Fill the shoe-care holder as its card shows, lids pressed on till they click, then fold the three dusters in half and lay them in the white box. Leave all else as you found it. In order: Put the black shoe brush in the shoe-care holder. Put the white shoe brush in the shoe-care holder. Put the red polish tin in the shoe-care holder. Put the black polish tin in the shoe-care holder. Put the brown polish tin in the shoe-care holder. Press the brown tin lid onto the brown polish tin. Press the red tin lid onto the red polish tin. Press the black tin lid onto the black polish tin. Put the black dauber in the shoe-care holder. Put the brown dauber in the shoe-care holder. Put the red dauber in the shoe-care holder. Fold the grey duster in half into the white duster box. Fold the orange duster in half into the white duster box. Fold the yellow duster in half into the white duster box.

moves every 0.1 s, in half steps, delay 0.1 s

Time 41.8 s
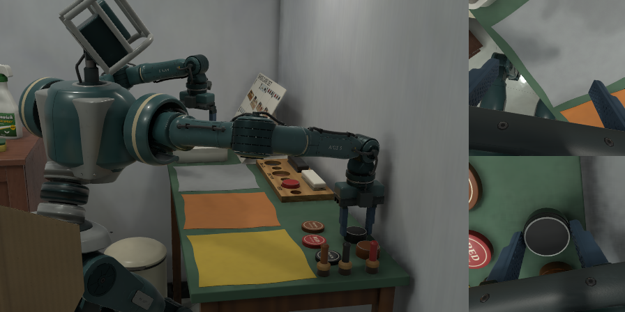C517 R576644555500600500598500518055e511573521 L471610677500600500582499443110e404572706

R497458503
R490446515
R482448532
R474464552
R467482571
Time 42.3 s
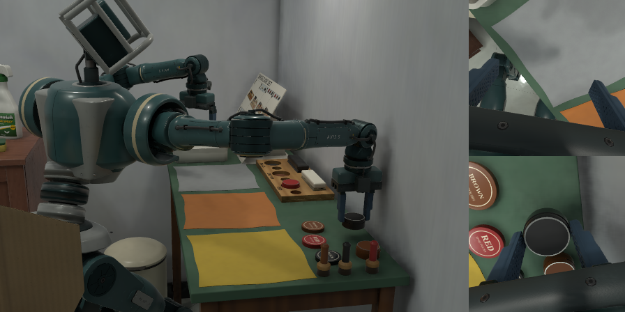C517 R574634558500600500598500518055e509571520 L471610677500600500582500443110e404572706

R463494582
R461498584
R461496584
R460496585
R460496585
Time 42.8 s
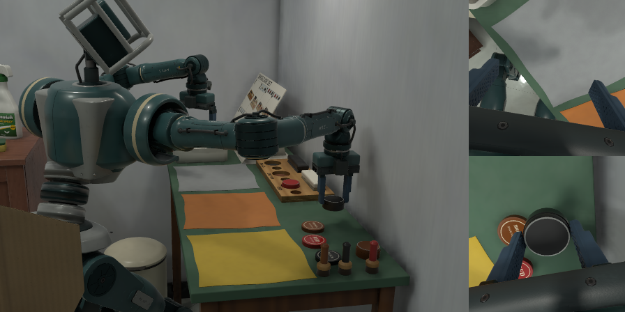C517 R564631579500600500598500518055e513574523 L471610677500600500582500443110e404572706

R462496586
R462496584
R462498584
R466498586
R469498589
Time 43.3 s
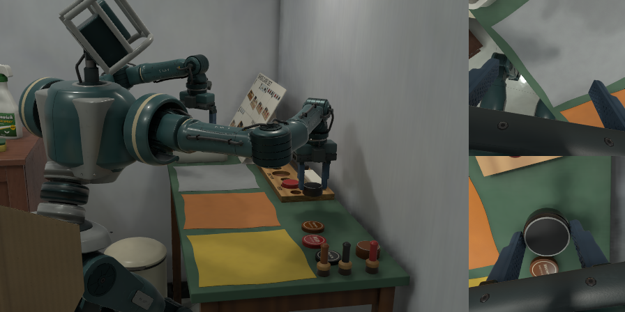C517 R554630601500600500598500517055e522582533 L472610677500600500582500443110e404572706

R476500589e537538573
R481500591e533536583
R483502592e528532585
R483504592e523528587
R483502592
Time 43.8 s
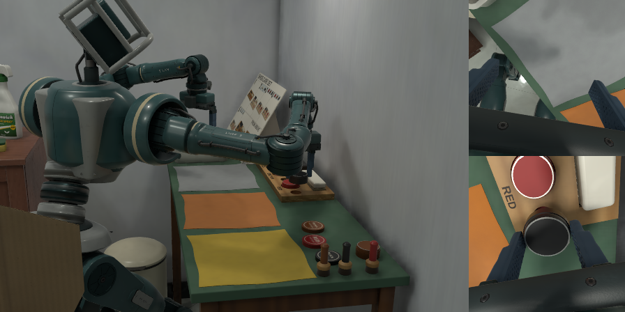C517 R547630625500600500598500517055e531592554 L472610677500600500582500443110e404571706

R483500592
R484502590
R483502592e503500589
R483502592e500490587
R484500590501500498500e494490585
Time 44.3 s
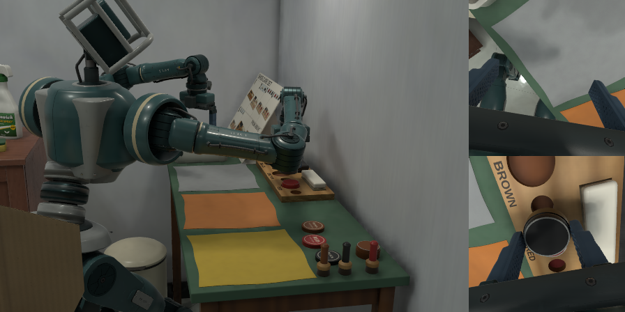C517 R542631652499600500598501518055e533595582 L472610677500600500582500443110e404572706

R483500592
R483500592
R483502592
R484504590
R484510588
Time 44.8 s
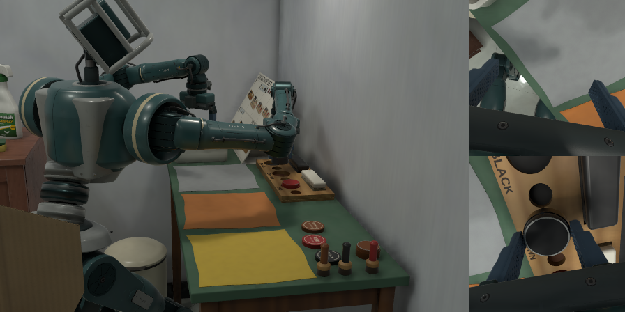C517 R538632674500600500598500517055e529594601 L472610677500600500582500443110e404572706

R486514584
R490518567
R494516545
R498510523
hold
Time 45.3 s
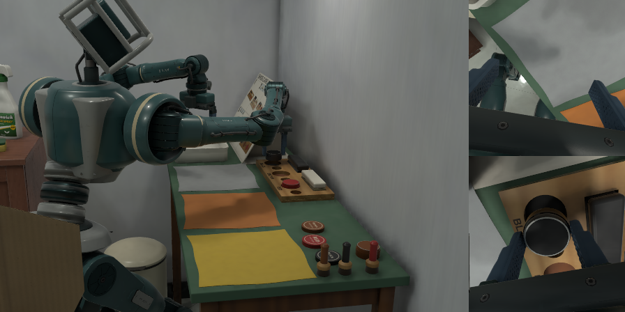C517 R534636693500600500598500517055e520592620 L471610677500600500582500443110e404572706

hold
hold
R500504500
R500506500
R499508502
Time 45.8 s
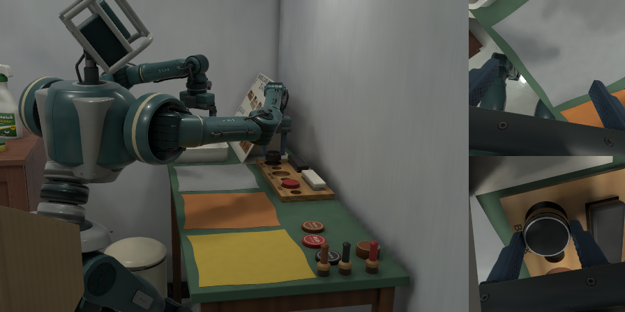C517 R534636694500600500598500517055e519593621 L472610677500600500582499443110e404572706

R499510502
R497510501
R498510499
R500508500
R502508501
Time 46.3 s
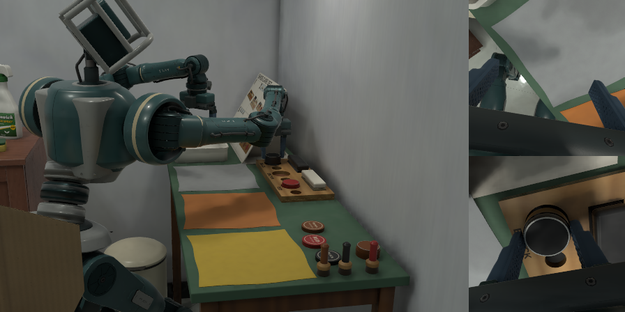C517 R534639694500600500598500518055e519594621 L472610677500600500582499443110e404572706

R500508500
R500510500
R500510500
R500510500
R500508500
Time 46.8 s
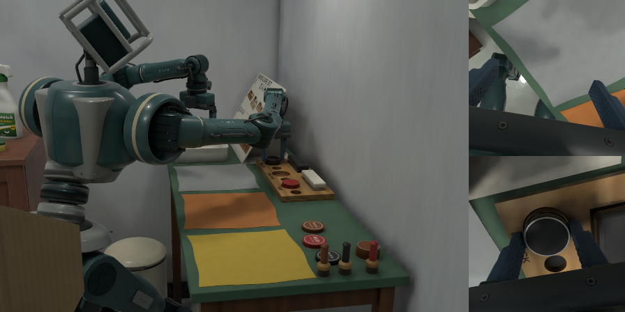C517 R534641694500600500598500517055e519595621 L472610677500600500582499443110e404572706

R500508500
R500510500
R500510500
R500500500
hold
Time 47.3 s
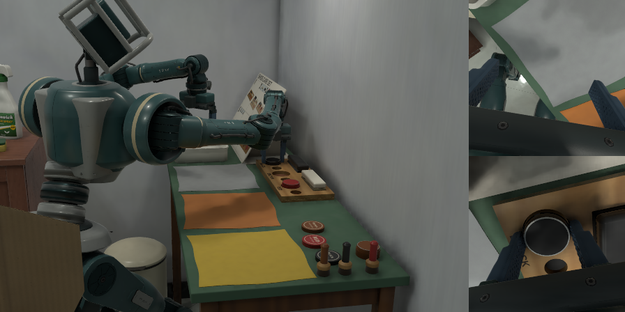C517 R534643694500600500598500517055e519596621 L471610677501600500582499443110e404572706

hold
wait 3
R500500500500500500511
hold
hold
hold
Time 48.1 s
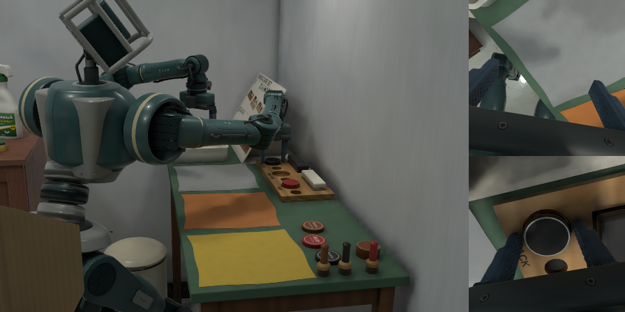C517 R534643694500600500598500517066e519596621 L472610677500600500582499443110e404572706

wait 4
R500478500
R500456496
R502446477
R508450454
R513466430
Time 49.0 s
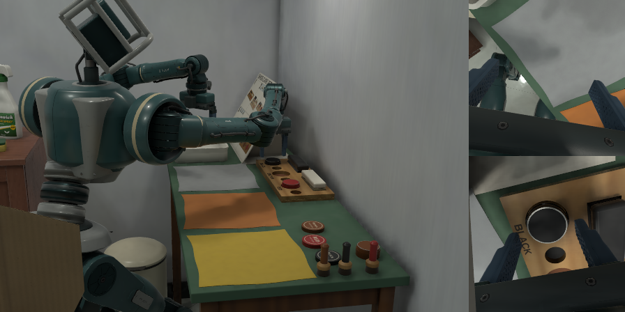C517 R535634691500600500598500517066e522593617 L471610677501600500582499443110e404572706

R515482414500500500503
R518494404e541502406
R519498403e537488401
R517500402
R517502402
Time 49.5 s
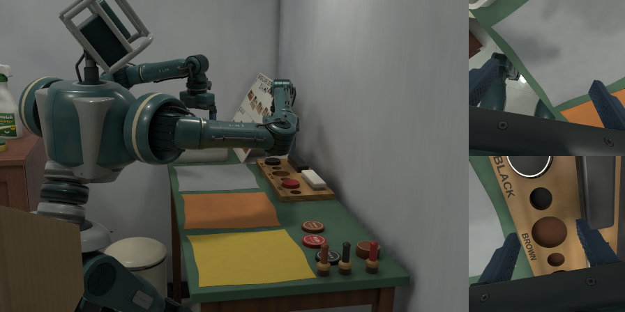C517 R539630667501600501598499517069e532593592 L472610677501600500582499443110e404572706

R519502403
R518502404
R518502404
R519500403
R519500403
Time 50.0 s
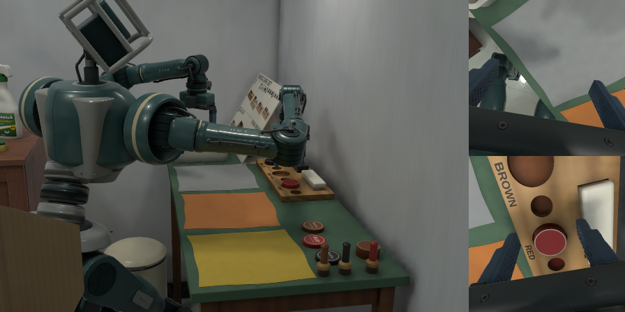C517 R544630644501600501598499517069e534593572 L471610677500600500582499443110e404572706

R518500404
R518500404
R519500403
R521500403
R522500406
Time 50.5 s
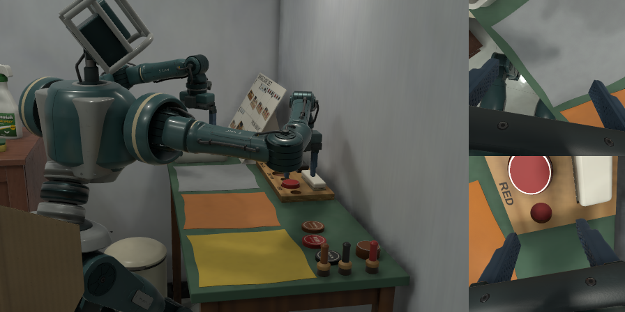C517 R549630619501600500598499518069e529588547 L472610677500600500582499443110e404572706

R526502407
R530502407
R535502406
R535502406
R534502408
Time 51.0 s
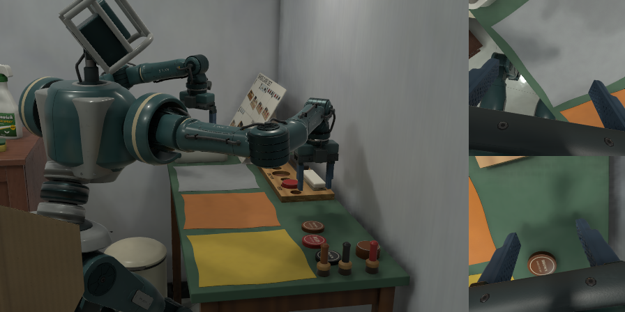C517 R556630594500600500598499518069e518579529 L471610677500600500582499443110e404572706

R536502409
R534502408
R534502408e471488474
R534502408e474494478
R536502409
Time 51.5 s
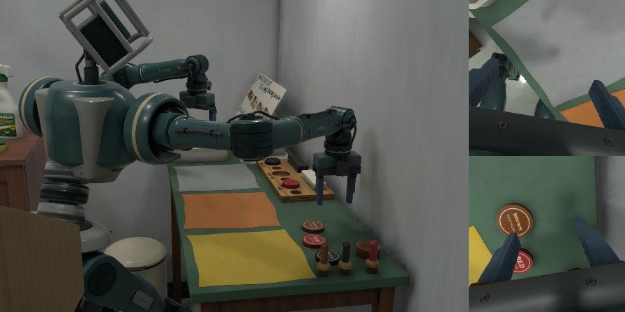C517 R566630569500600500598500518069e509573519 L471610677501600500582499443110e404572706

R534502408
R534504408
R533510410
R529518415500500500500
R523520432
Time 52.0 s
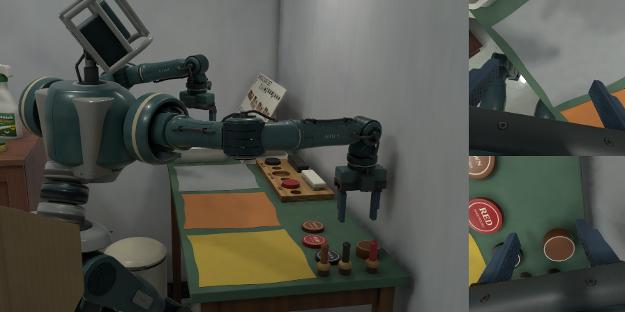C517 R576632543500600500598500518069e505572516 L471610677501600500582499443110e404572706

R515518454
R508510477
R503504492
hold
hold
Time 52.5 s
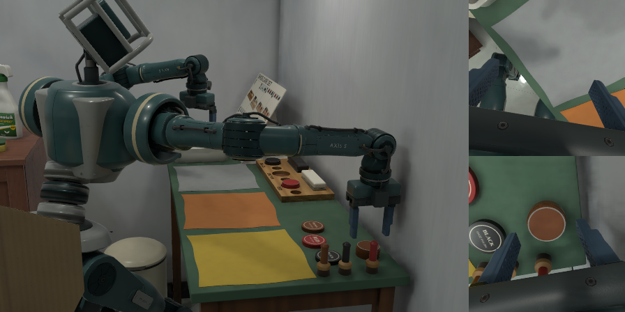C517 R579635534500600500598500518069e506572517 L471610677500600500582499443110e404572706

R500508500
R500518500
R500530500
R500536500
R500532500
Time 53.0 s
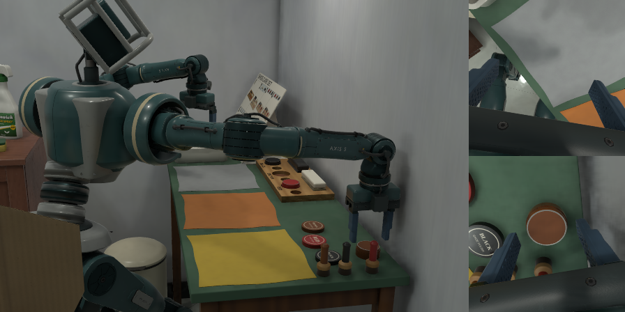C517 R579638534500600500598500518069e506573517 L471610677500600500582499443110e404572706

R500522500
R500510500
hold
hold
R500500500500500500495
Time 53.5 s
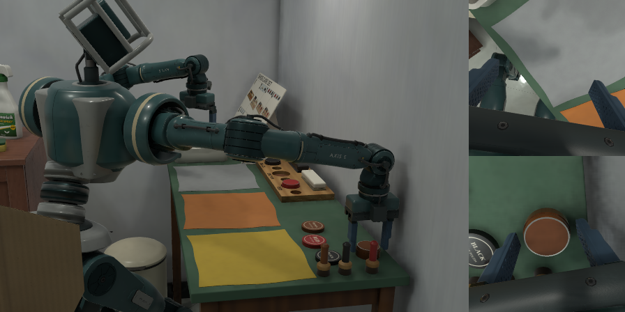C517 R579643534500600500598500518069e507573517 L472610677500600500582499443110e404572706

hold
R500500500500500500495
hold
R500500500500500500495
hold
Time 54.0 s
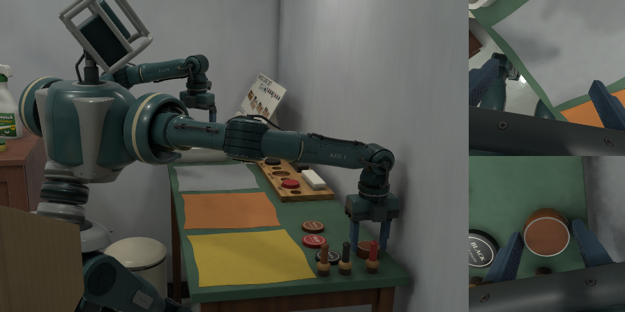C517 R579643534500600500598500518056e507573517 L471610677500600500582499443110e404572706

R500500500500500500495
hold
R500500500500500500495
hold
R500500500500500500504
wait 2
R497480501
R497458503
R492446516
R486448533
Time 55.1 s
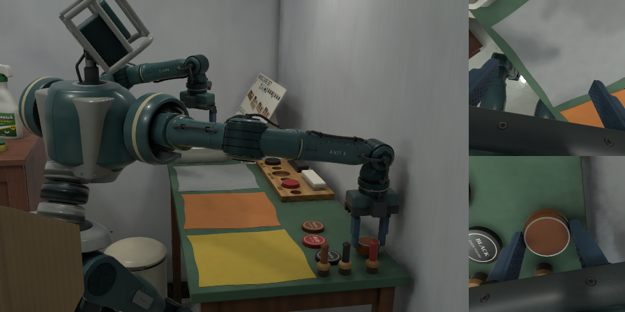C517 R578639535500600500598500518055e506573517 L472610677500600500582499443110e404572706

R477466557
R472484575
R469494584
R467496588
R467498590
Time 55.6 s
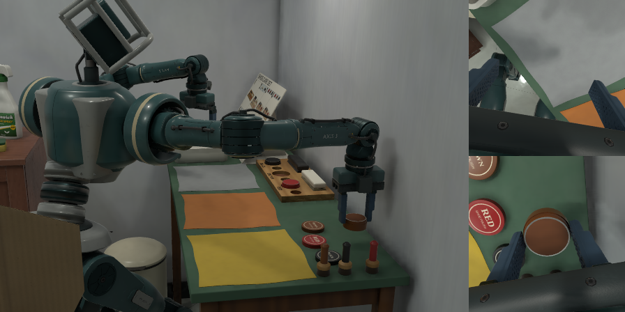C517 R572632550500600500598500518055e505571516 L472610677500600500582500443110e404572706

R467498590e520516514
R467498588
R467496588
R467496588
R467496588
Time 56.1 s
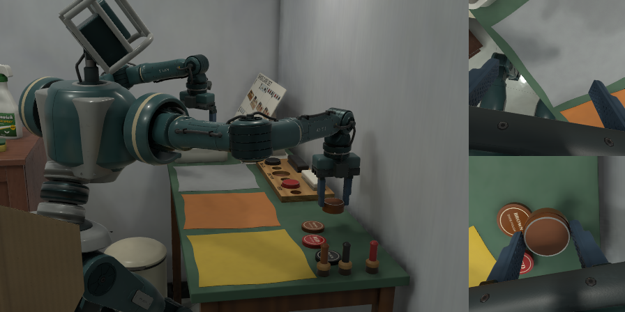C517 R563631574500600500598500518055e510574520 L472610677500600500582500443110e404572706

R469498589
R467498588
R467498588500500500500
R469496589
R471498590
